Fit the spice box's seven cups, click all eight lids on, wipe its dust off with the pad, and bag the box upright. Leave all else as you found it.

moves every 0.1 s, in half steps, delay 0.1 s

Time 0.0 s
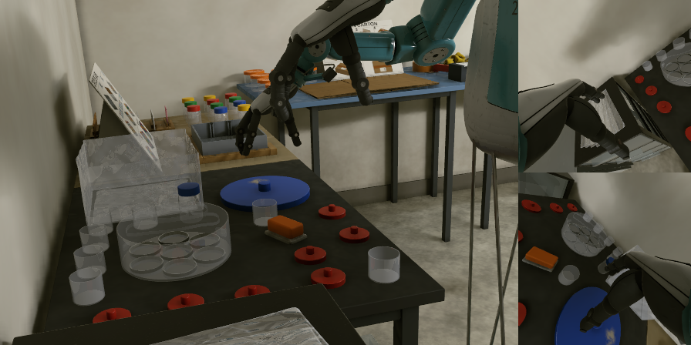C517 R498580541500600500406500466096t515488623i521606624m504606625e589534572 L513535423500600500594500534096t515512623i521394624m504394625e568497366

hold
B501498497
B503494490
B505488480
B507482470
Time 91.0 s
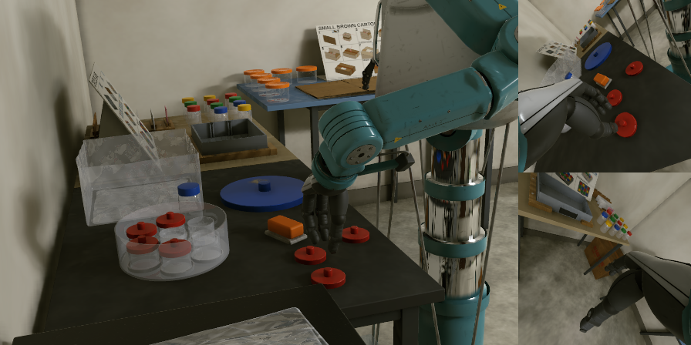C517 R590580692500600500418500557096t515488623i521606624m504606625e668534636 L516598457499600501535501406027t515474625i524432626m506432626e587531451

hold
hold
L500530500t500496500i500503500m501503500
L499558502t500493500i500506500m501505500
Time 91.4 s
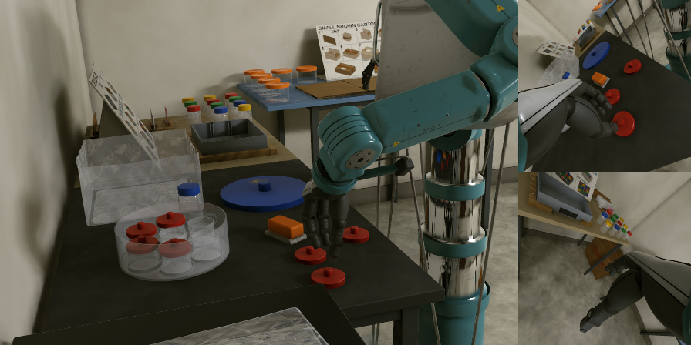C517 R590580692500600500418500557096t515488623i521606624m504606625e668534636 L516599457500600500534500406027t515474625i524432626m506432626e586531451

L499556502m500505500
L500538500t500494500i500506500m500506500
L500518500t500495500i500506500m500506500
L502506501t500495500i500506500m500506500
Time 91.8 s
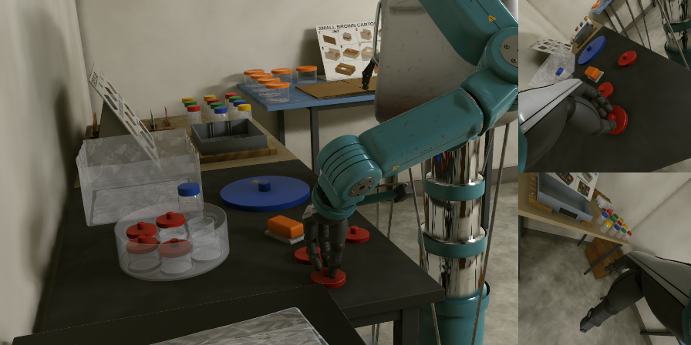C517 R590580692500600500418500557096t515488623i521606624m504606625e668534636 L516610458500600500534500406013t515467625i524439626m506439626e583535453

Lt500494500i500506500m500506500
Lt500493499i500503499m500506499
Lt500491499i499501499m500501499
Lt500493498i499504499m500502499
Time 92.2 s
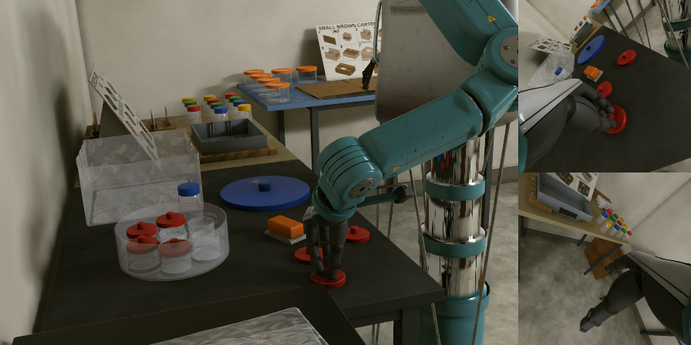C517 R590580692500600500418500557096t515488623i521606624m504606625e668534636 L516609458500600499534499406007t515466626i525443626m507444626e583535453

Lt501491497i498507498m499504498
L500502500t501488496i498509497m499507497
L499486502i498508497
L491468506m500505498
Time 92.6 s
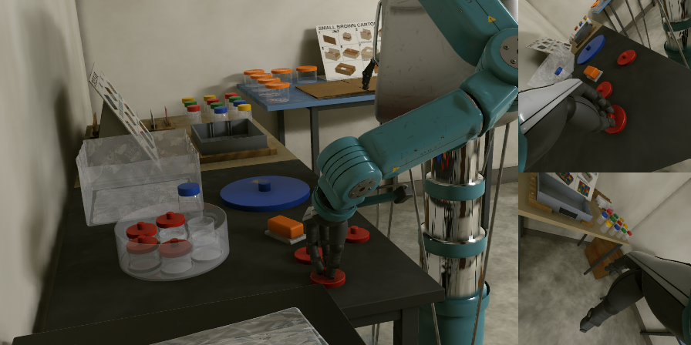C517 R590580692500600500418500557096t515488623i521606624m504606625e668534636 L516609458500600500534500406005t514464625i524444626m506445625e583535453

L474452521502498501500t502488496i499507498
L455446535500494500500
L439452548500494500500
L429460556500494500500
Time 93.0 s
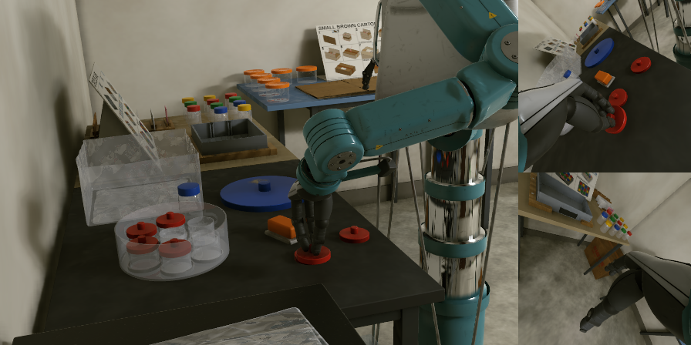C517 R590580692500600500418500557096t515488623i521606624m504606625e668534636 L508598465500600499537499407004t515464625i525444626m506445626e581534451

L424464560502494501500
L424466560502494501500
L424468560500494500500e436524503
L423470562500494500500
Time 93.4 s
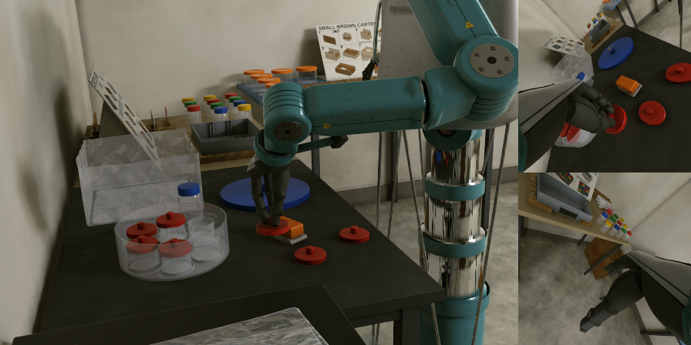C517 R590580692500600500418500557096t515488623i521606624m504606625e668534636 L492591477500600500541500409004t515464625i525444626m506445626e569538450

L422474563500494500500
L422480563502494501500
L421486561502494501500
L423490562500494500500
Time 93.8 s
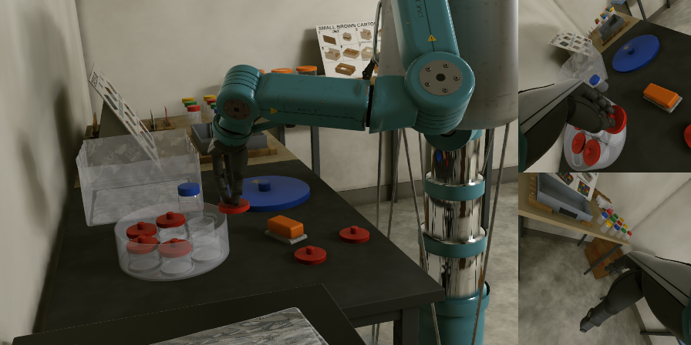C517 R590580692500600500418500557096t515488623i521606624m504606625e668534636 L477587489500600500545500411004t515464625i525444626m506445626e556541452

L432500556500494500500
L444512545
L466522526501496503500
L485526512
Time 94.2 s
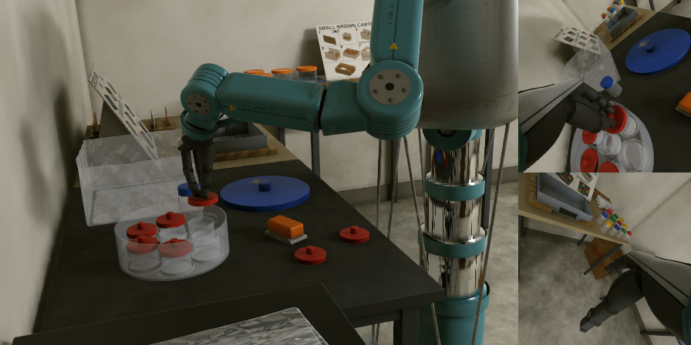C517 R590580692500600500418500557096t515488623i521606624m504606625e668534636 L463588500500600500548500412004t515464625i525444626m506445626e540544457

L498520503
hold
L500500500
hold
L500502500
L498516499
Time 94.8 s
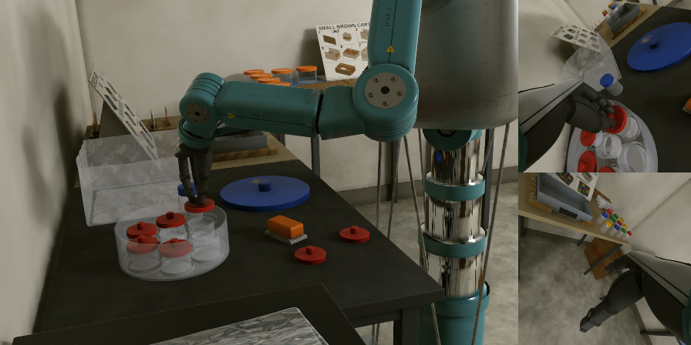C517 R590580692500600500418500557096t515488623i521606624m504606625e668534636 L462591501500600500549500413004t515464625i525444626m506445626e540545458

L498530499e501508513
L498534499e502510516
L500532500
L501528498
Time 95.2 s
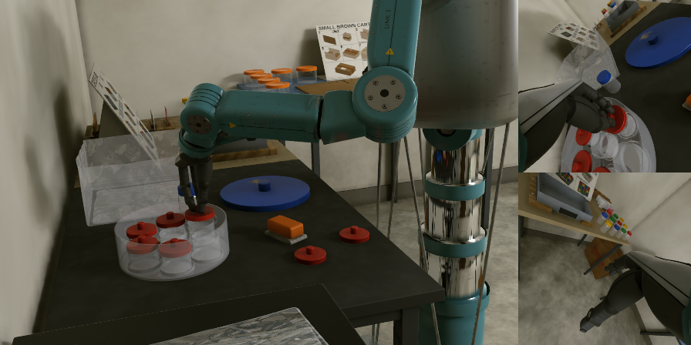C517 R590580692500600500418500557096t515488623i521606624m504606625e668534636 L462596501500600500549500413004t515464625i525444626m506445626e540546461

L501524498
L500522500
L502526501
L501530498
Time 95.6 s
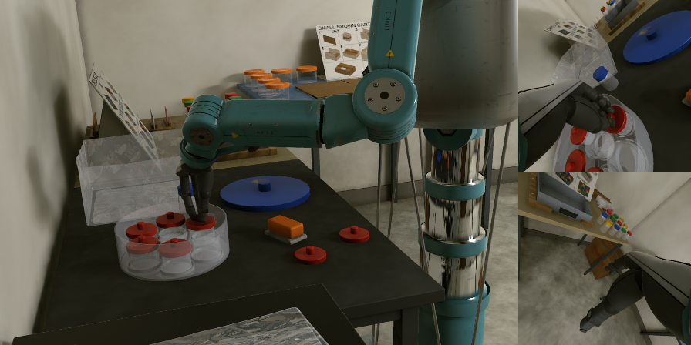C517 R590580692500600500418500557096t515488623i521606624m504606625e668534636 L462600501499600500549501413004t515464625i525444626m506445625e540547462

L501532498499502497500
L503534499
L503530499
L504518498
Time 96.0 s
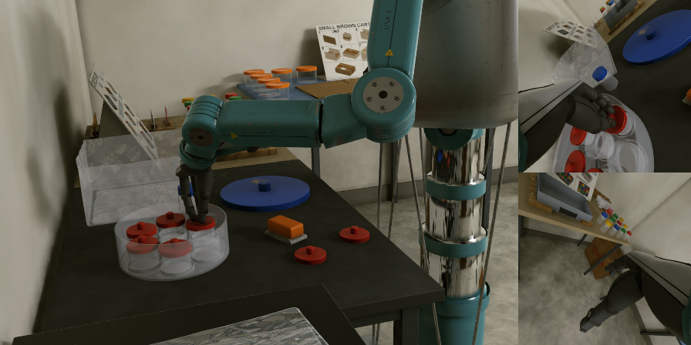C517 R591581692500600500418500557096t515488623i521606624m504606625e668534636 L462600501499600500548500412004t515465625i525445626m506446625e539547462

L504506498
L504502498
hold
hold
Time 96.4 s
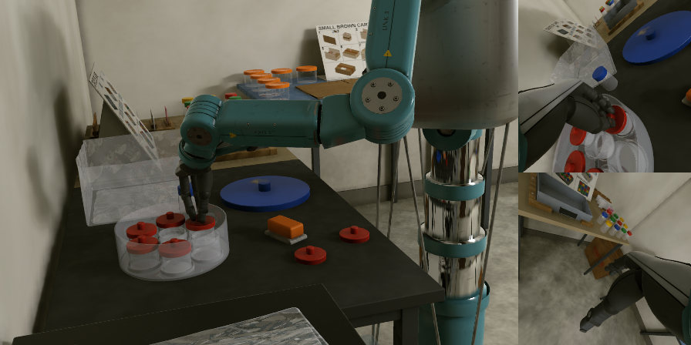C517 R590580692500600500418500557096t515488623i521606624m504606625e668534636 L462600501500600500548500412004t515464625i525445626m506445625e540547461

hold
L500502500t501491497i498505498m500503498
L500500500t500497499i499502499m500501499
Lt500501500i500499500m500499500
Lt500501500i500499500m500499500
Lt500502500i500498500m500498500
L501496498t500502500i500497500m500497500
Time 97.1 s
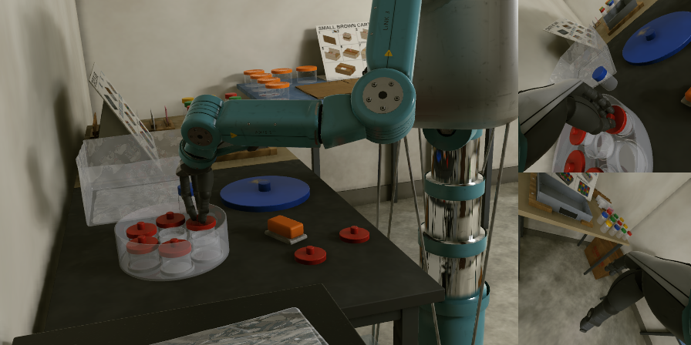C517 R590580692500600500418500557096t515488623i521606624m504606625e668534636 L462600501500600500548500412007t514466625i525443626m507444625e540547461

L504480498500502500500t500506500i500493500m500493500
L511460495500506500500t501509500i500489500m500489500
L534452484500516500500t501507500i499491500
L564458473500526500500i499495500
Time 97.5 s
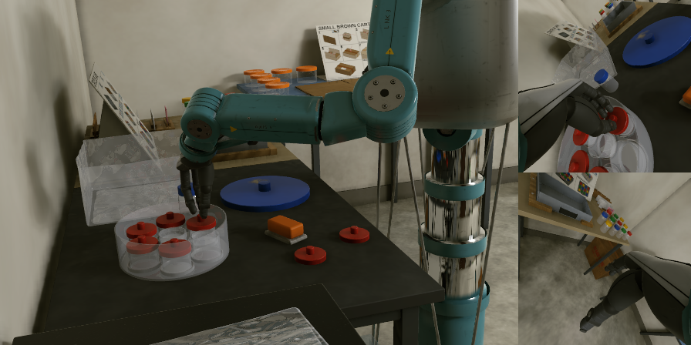C517 R590580692500600500418500557096t515488623i521606624m504606625e668534636 L464594500500600500545500411023t515473625i524434626m507435625e542544457

L588474462500532500500e557478461
L598488457500536500500e566478465
L601498456501538498500t500500499i500501500e569474469
L600504454501536498500
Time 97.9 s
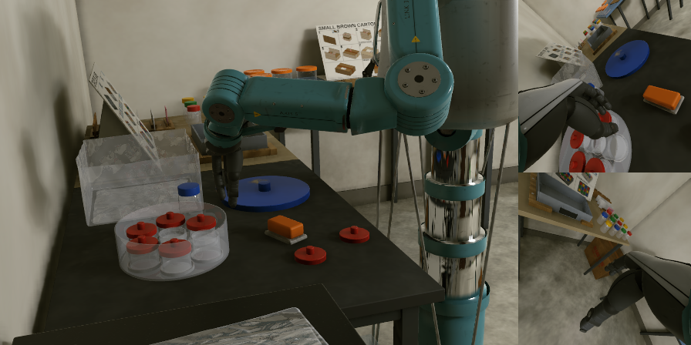C517 R590580692500600500418500557096t515488623i521606624m504606625e668534636 L483589492499600500522500403028t515475625i524432626m507432625e555539449

L600508454499536497500
L599512455498536499500
L586524464500534500500
L569536471501528498500
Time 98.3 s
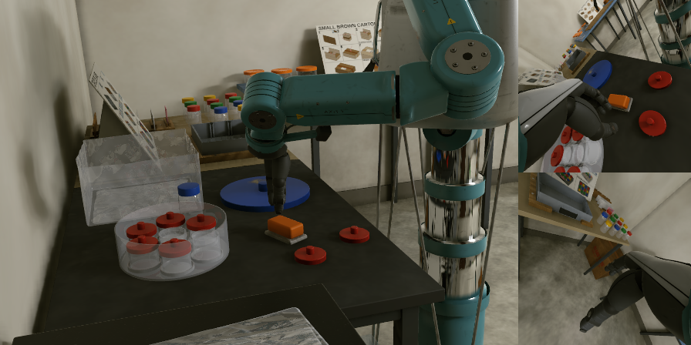C517 R590580692500600500418500557096t515488623i521606624m504606625e668534636 L504591482499600500496500400027t515475624i524432626m507432625e569532445

L541540482499520497500
L516536491498512499500
L502522497
L500506500500502500500
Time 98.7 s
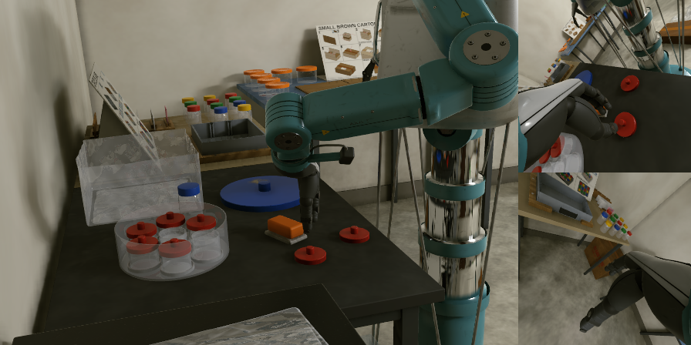C517 R590580692500600500418500557096t515488623i521606624m504606625e668534636 L511598479500600500483500401027t515475624i524432626m507432625e570532445

hold
hold
L499532502t500499501i500504500m500503500
L501560503t500496501i500507500m500505500
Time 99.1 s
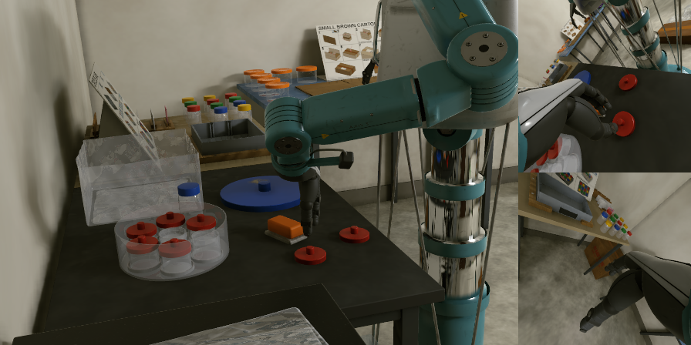C517 R590580692500600500418500557096t515488623i521606624m504606625e668534636 L511599479500600500482500402027t515475624i524433626m507432625e570533446

L502558501t500496500m500505500
L500538500t500494500i500507500m500505500
L500518500t500494500i500507500m500505500
Li500507500m500505500
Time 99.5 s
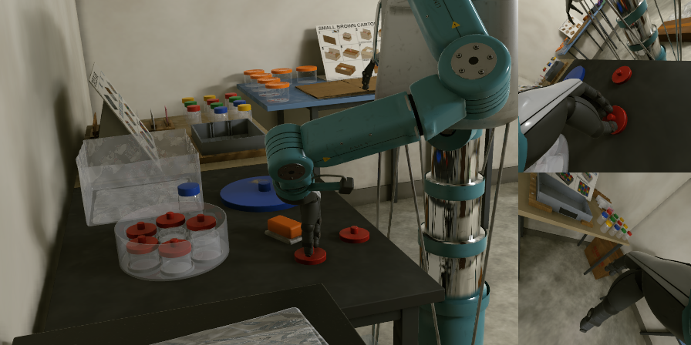C517 R590580692500600500418500557096t515488623i521606624m504606625e668534636 L511610479500600500482500402016t515471625i524441626m507438625e568536448

Lt500494500i500508499m500505500
Lt500499500i500507499m500506500
Lt500499499i500504499m500506500
Lm500506500
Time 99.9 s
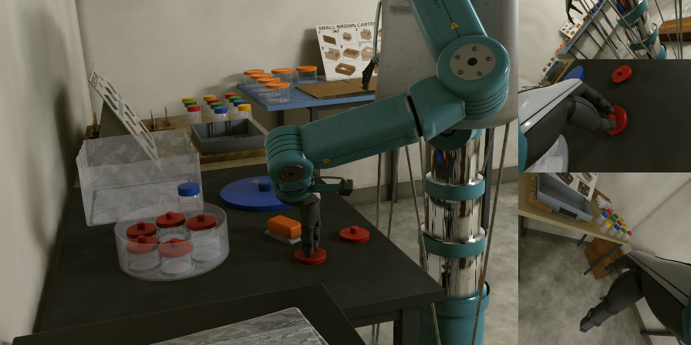C517 R590580692500600500418500557096t515488623i521606624m504606625e668534636 L511609479500600500482500402008t515467625i525445627m507444626e568536448

Lt500493498i499505498m500501499
L501502498t501488497i498506498m500501498
L501484498t501485497i498506498m499501498
L497462498
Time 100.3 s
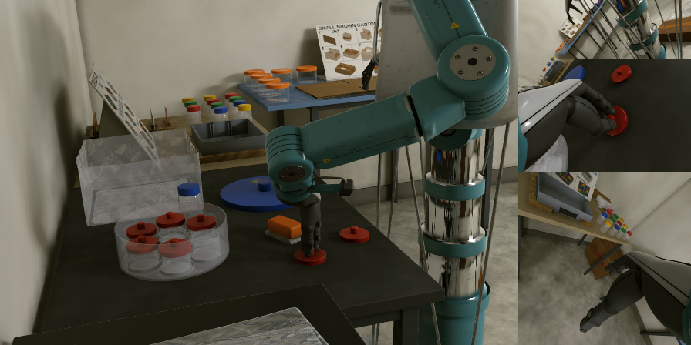C517 R590580692500600500418500557096t515488623i521606624m504606625e668534636 L511610479500600500482500402006t515468625i525447626m507447625e568536448

L477444502500502500500t502489497i498508497m499503498
L458436506500506500500m500504498
L431442510500508500500
L413450512500510500500
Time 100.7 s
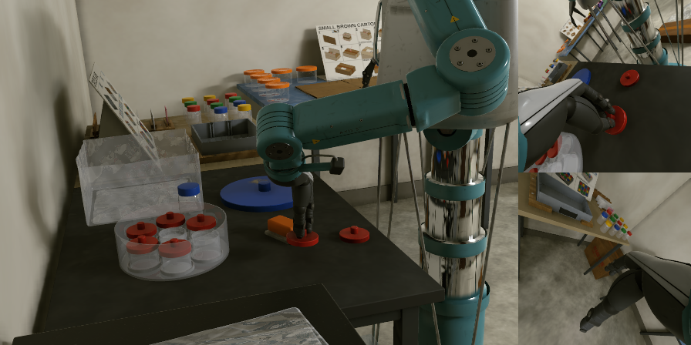C517 R590580692500600500418500557096t515488623i521606624m504606625e668534636 L507599480500600500481500402003t514465625i525446626m506447624e565533445

L403456513501510498500
L403460513500508500500t503493498m500501499
L400466513500508500500
L400476513500508500500t503491498
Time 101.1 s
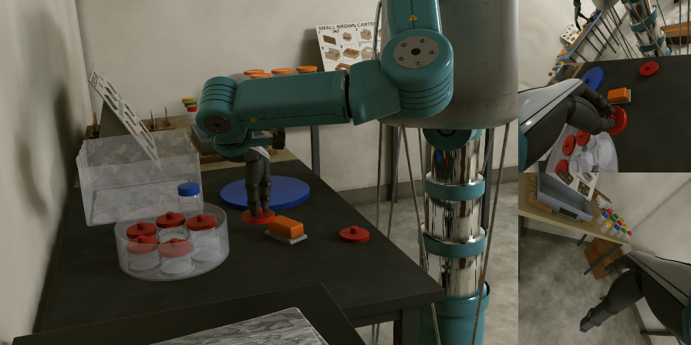C517 R590580692500600500418500557096t515488623i521606624m504606625e668534636 L485588483500600500473500404004t514466625i525446626m506447624e539532445

L409492511500508500500
L424508510499506502500t504490497i497508497m500502499
L455520506499504502500t504489497
L482526502i497509497
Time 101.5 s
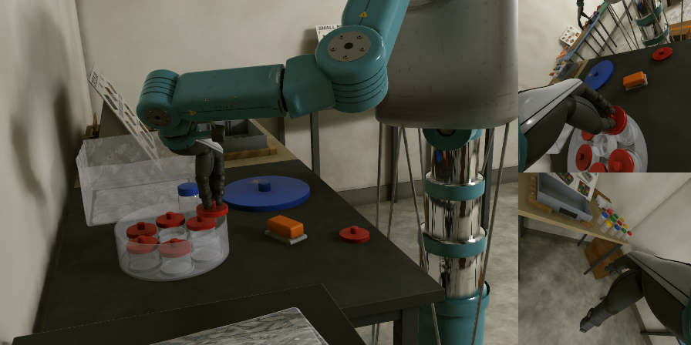C517 R590580692500600500418500557096t515488623i521606624m504606625e668534636 L468587485501600500469500405004t514465625i525446626m506446624e524530449

L496520499
L500508500
hold
hold
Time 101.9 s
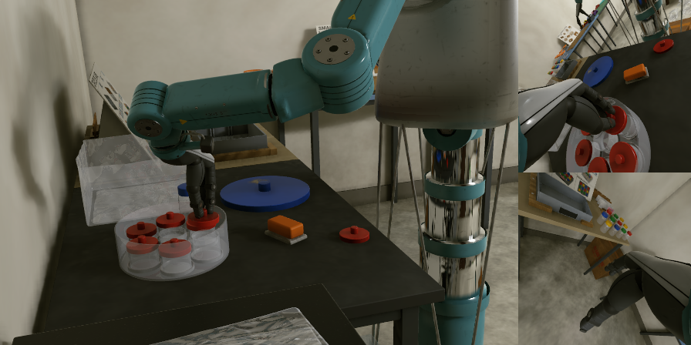C517 R590580692500600500418500557096t515488623i521606624m504606625e668534636 L466591485500600500468500405004t515465625i525446627m506446624e522531452

L499516502
L499532502
L499536502
L500532500
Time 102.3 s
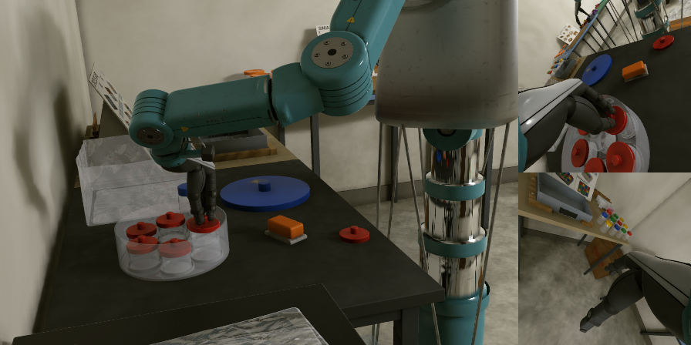C517 R590580692500600500418500557096t515488623i521606624m504606625e668534636 L465596485500600500468500405004t515465625i525446627m506446624e521533454

L500526500
L502524501
L500522500
L500526500
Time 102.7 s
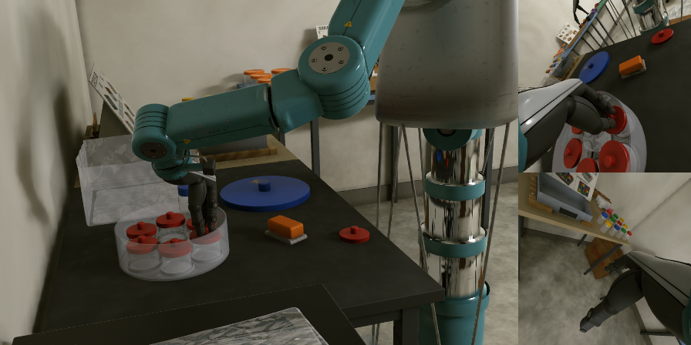C517 R590580692500600500418500557096t515488623i521606624m504606625e668534636 L465600485500600500468500405004t515465625i525446627m506447624e521534455

L501530498t501489497i498508497
L501534498
hold
L504532498
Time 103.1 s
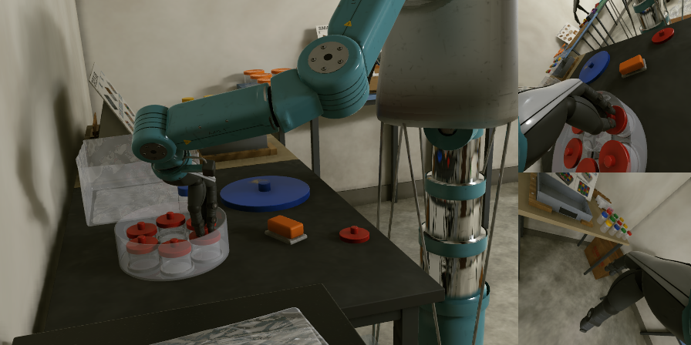C517 R591581693500600500418500557096t515488623i521606624m504606625e668534636 L465600486500600500468500405004t515466625i525447626m506447624e520534456

L504518498
L504506498
L502502497
hold
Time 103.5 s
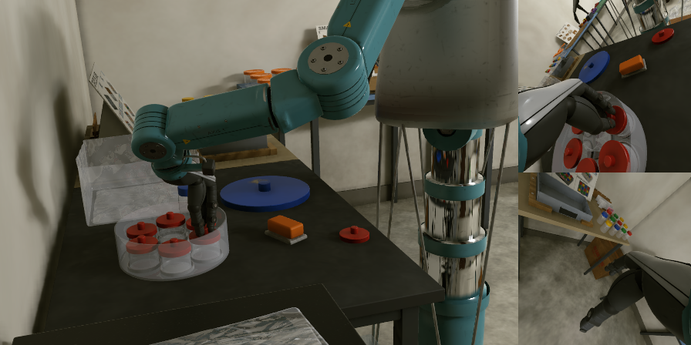C517 R590580692500600500418500557096t515488623i521606624m504606625e668534636 L465600486500600500468500405004t514465625i525447626m506447624e521534456

hold
hold
Lt502492498i498506498
L500502500t501497500i499502500m500501500
Lt500501500i500499500m500499500
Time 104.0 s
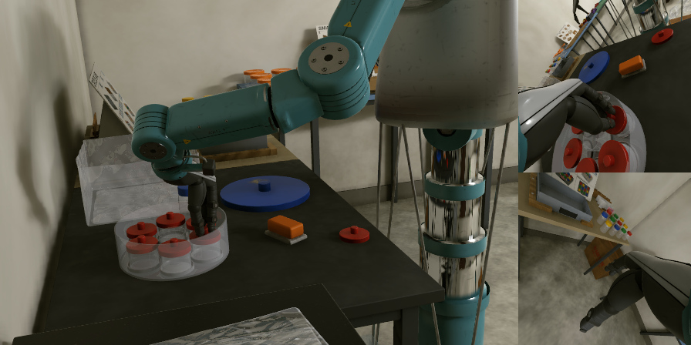C517 R590580692500600500418500557096t515488623i521606624m504606625e668534636 L465600485500600500468500405004t514466625i526446626m506447624e521534455

Lt500501500i500498500m500498500
L501502498t500502500i500498500m500498500
L501498498t500502500i501493501m500497500
L503482499500502500500t501505499i501490500m500494500
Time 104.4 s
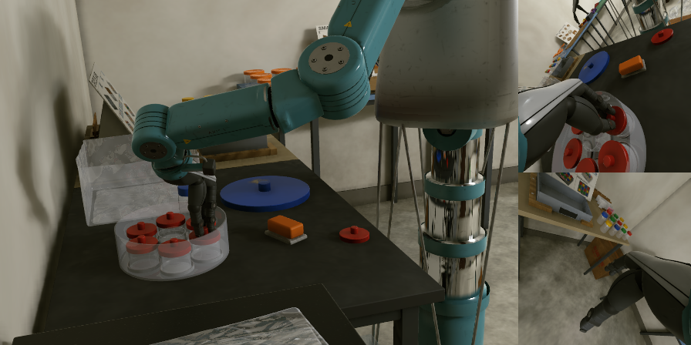C517 R590580692500600500418500557096t515488623i521606624m504606625e668534636 L465600485500600500468500405008t513468625i525446627m506444624e521534455

L509464501t502510499i500482498m500488501
L530454505500506500500t502507499i499488498m500490501
L556454510500510500500t501503500
L579468514501512498500i499499500
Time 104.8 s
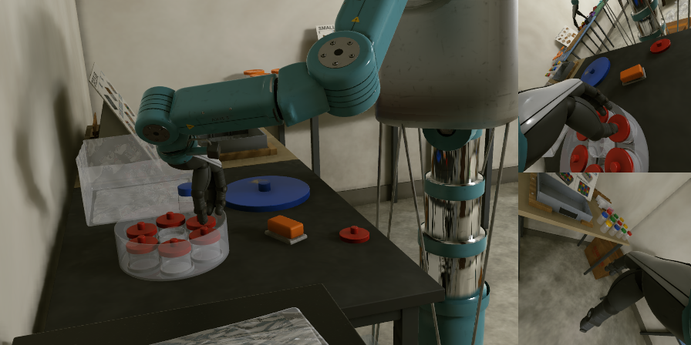C517 R590580692500600500418500557096t515488623i521606624m504606625e668534636 L472591486500600499464499407028t515476624i525431625m506433625e527531449

L594486517501514498500m500499500
L599498517501514498500t500499500e575508480
L599502517500514500500
L600504519500516500500
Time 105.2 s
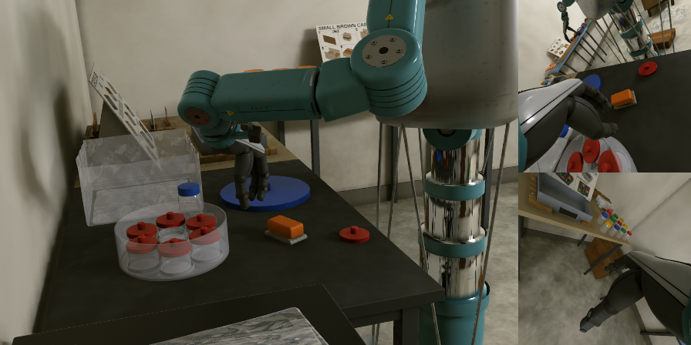C517 R590580692500600500418500557096t515488623i521606624m504606625e668534636 L490589490500600500456500410028t515475624i524432625m506432625e538532445

L602504517501516498500
L600506516501514498500
L599506517501514498500
L599508517501514498500
